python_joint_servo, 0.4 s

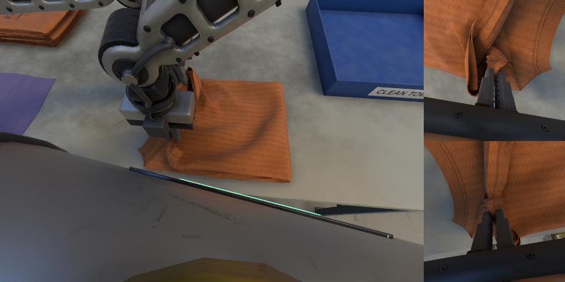R joints 115 -21 -113 98 -68 57 -82, 243 140 881, 0 0 -100, 16 -99 0, 7. L joints 83 56 -91 117 -92 74 71, 393 169 884, 3 -21 -98, -16 96 -22, 4. Torso joints 379. Base. Head 14 66. Camera 98 15 1229, 40 10 -91, 25 -97 0
right.servo_j([2.001, -0.358, -1.970, 1.718, -1.183, 1.000, -1.432])
right.gripper.move(0.007)
left.servo_j([1.453, 0.971, -1.588, 2.043, -1.605, 1.295, 1.232])
left.gripper.move(0.004)
torso.move(0.379)
base.move(0.000, 0.000, 0.000)
head.move(0.249, 1.148)

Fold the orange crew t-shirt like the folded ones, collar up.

right.servo_j([1.969, -0.334, -1.945, 1.733, -1.237, 1.021, -1.404])
right.gripper.move(0.059)
left.servo_j([1.476, 0.931, -1.603, 2.038, -1.628, 1.353, 1.273])
left.gripper.move(0.065)
torso.move(0.377)
